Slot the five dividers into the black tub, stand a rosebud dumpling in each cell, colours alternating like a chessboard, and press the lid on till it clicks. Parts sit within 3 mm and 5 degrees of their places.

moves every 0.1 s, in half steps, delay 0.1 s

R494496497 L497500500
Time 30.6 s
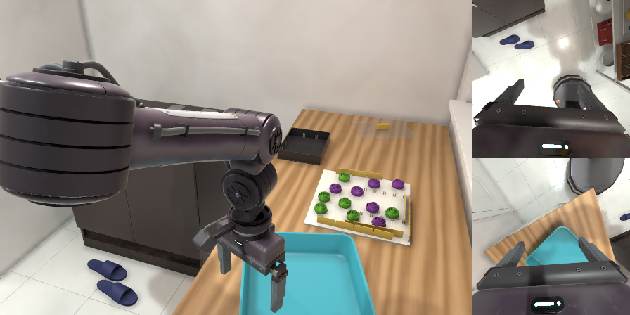C528 R503635376500600500429500571110e465534320 L390657547500600500570500429110e341610474

B501500500
L497498500 B503500501
B507501501
B511501502
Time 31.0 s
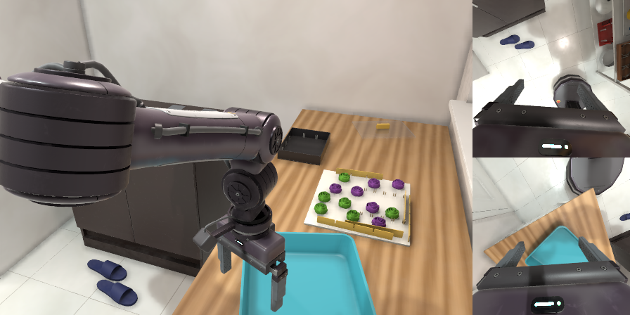C528 R503635377500600500429500571110e466534321 L390657547500600500570500429110e342610475

R499498501 B514502503
B517502503
B520502503
B523503504
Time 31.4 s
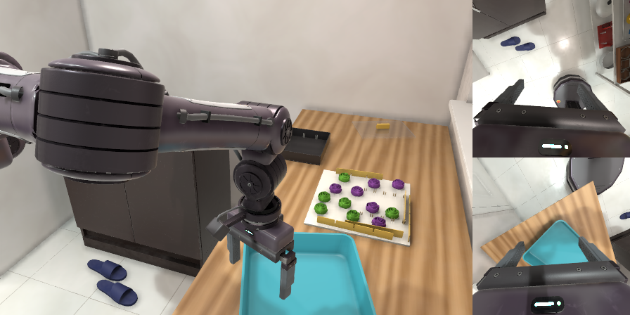C528 R507635384500600500429500570110e470533327 L394657553500600500571500430110e345610479

B526503505
B529503506
B532504507
B534504507
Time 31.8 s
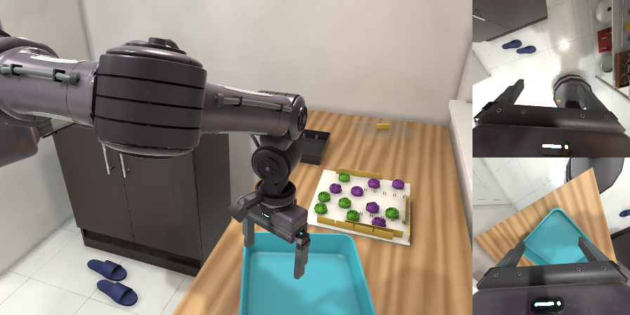C528 R515635396500600500428500569110e479533337 L398657563500600500572500431110e351610488

B537504507
B539505507
B541505508
B543505508
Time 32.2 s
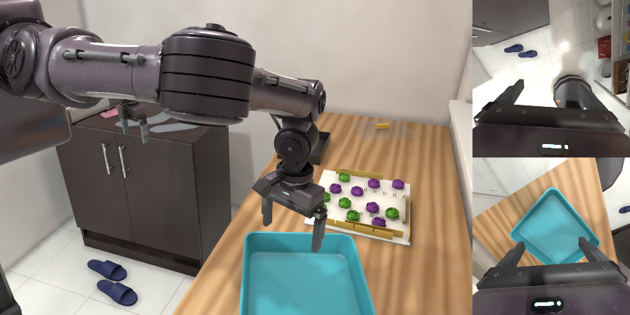C528 R526635413500600500426500567110e490533353 L405657578500600500574500432110e359610501

B546505508
B548506509
B549506510
B550506510
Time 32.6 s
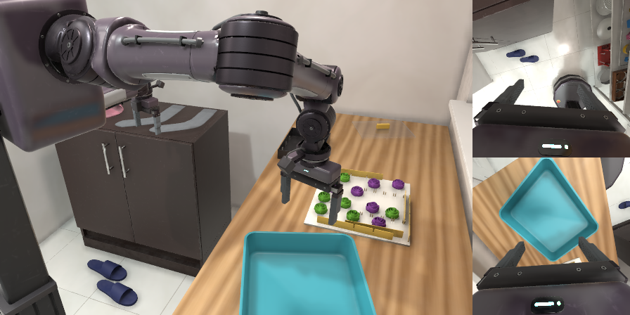C528 R538635434500600500424500565110e504533373 L413657595500600500576500434110e369610517

B551506510
B552507510
B552507510
B553506510
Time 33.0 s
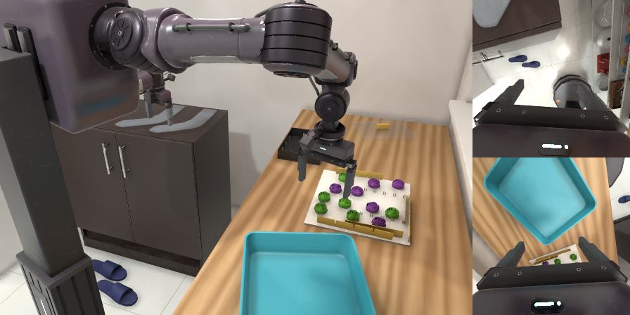C528 R551635458500600500422500563110e519533396 L421657615500600500578500437110e379610536

B554506510
B554506510
B553507510
B553507510
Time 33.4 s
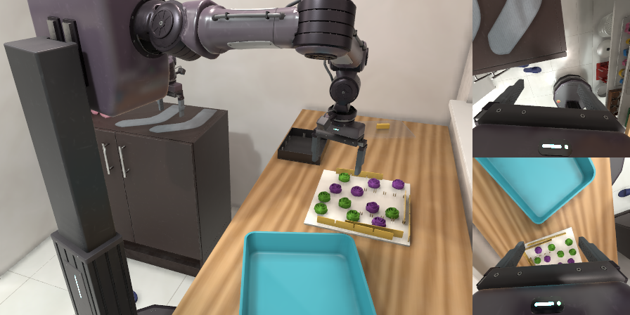C528 R564635484500600500420500560110e534533420 L429657637500600500579500439110e390610556

B553506510
B552506510
B550506510
B549506509
